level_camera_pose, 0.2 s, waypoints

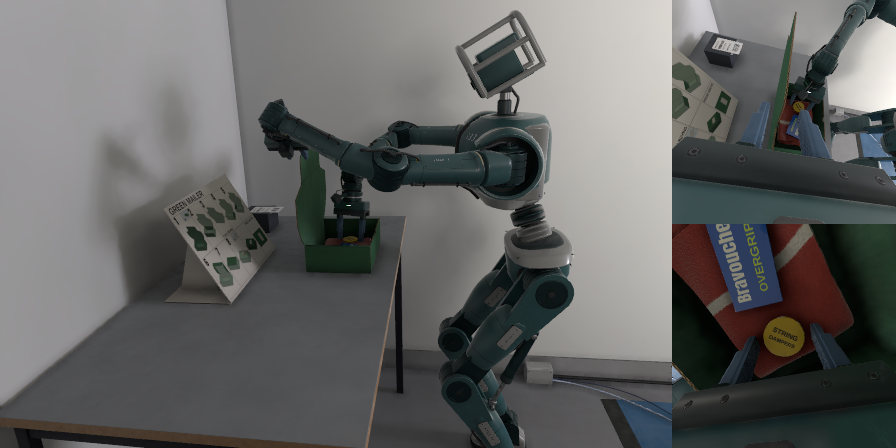R 18 555 1615, -9 98 -16, -90 -1 44, 66. L -121 241 1428, 16 57 80, 98 0 -20, 36. Base. Camera 600, -2 30 95, 100 5 0
R505639654491598484410499544066 L470560607516557580598500480036 B500500500

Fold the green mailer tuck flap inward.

R505629654 L470560607516557581598500480036 B500501500
